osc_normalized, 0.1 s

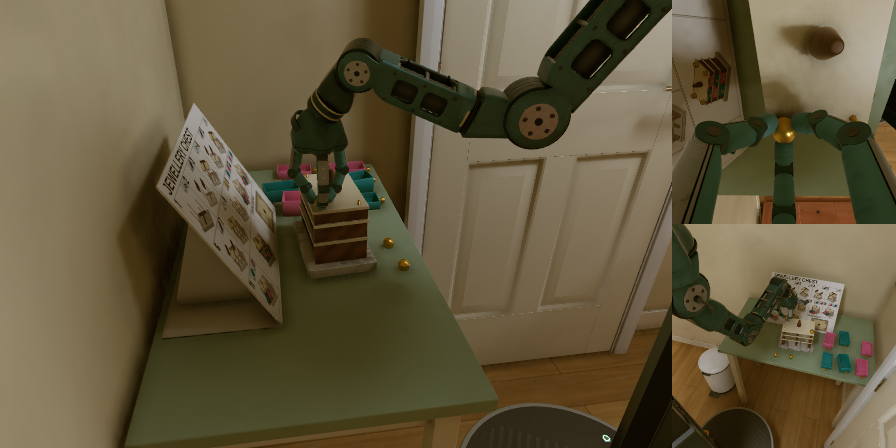R 567 104 957, 0 0 -100, -100 0 0, 16, tips 0 -15 152, 14 8 152, -15 8 152. Base. Camera 254 797 1331, 33 -81 -49, -93 -37 -1

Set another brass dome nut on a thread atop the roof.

[0.000, 0.000, -0.010, 0.000, 0.000, 0.000, 0.99, 0.000, 0.000, 0.000, 0.000, 0.000, 0.000, 0.000, 0.000, 0.000, 0.000, 0.000, 0.000]
